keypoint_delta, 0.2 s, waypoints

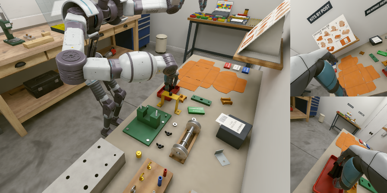R 162 602 848, -1 100 1, 56 0 83, 49, tips 20 22 153, 34 93 155, 9 90 154. L 293 194 1154, 0 100 0, -91 0 42, 119, tips 22 14 152, 30 -130 154, 6 -130 154. Base. Camera 656, 0 63 78, 100 0 0

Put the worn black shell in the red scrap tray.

R502509500506500512490500488t502521496i499489498m499490497 L500500499500500502500500502 B500500500
